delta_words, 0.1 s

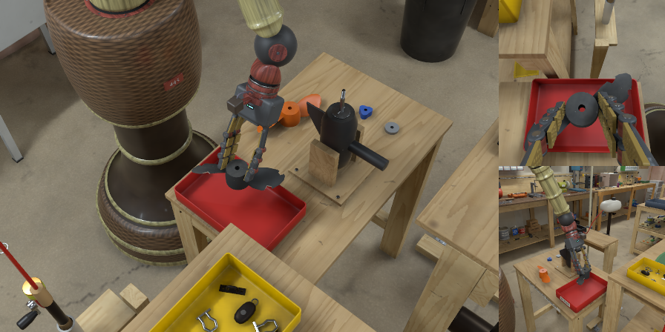R -62 999 729, -30 88 -37, -78 0 62, 50. Camera 1162, -3 81 59, 100 4 0

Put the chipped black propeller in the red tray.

R left 1 down 31 near 3 cw 1 close 9
